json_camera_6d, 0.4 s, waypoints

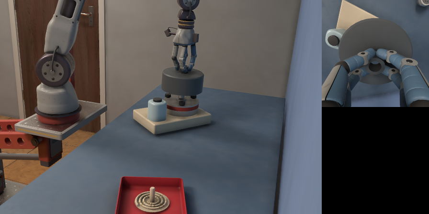R 85 -151 1394, -5 94 34, 55 -26 79, 0, tips 19 -7 146, 18 9 145, -18 16 146, -18 -17 146. Camera 551, 4 -94 -34
{"arm": {"position": [0.085, -0.151, 1.394], "rotation": [-0.833, -0.225, 0.505, 0.551, -0.257, 0.794], "gripper": 0.000, "thumb": [0.019, -0.007, 0.146], "index": [0.018, 0.009, 0.145], "middle": [-0.018, 0.016, 0.146], "ring": [-0.018, -0.017, 0.146]}}

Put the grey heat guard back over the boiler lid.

{"arm": {"position": [0.083, -0.138, 1.401], "rotation": [-0.838, -0.222, 0.499, 0.544, -0.267, 0.796], "gripper": 0.000, "thumb": [0.018, 0.003, 0.140], "index": [0.018, -0.005, 0.138], "middle": [-0.018, -0.001, 0.139], "ring": [-0.018, -0.002, 0.139]}}
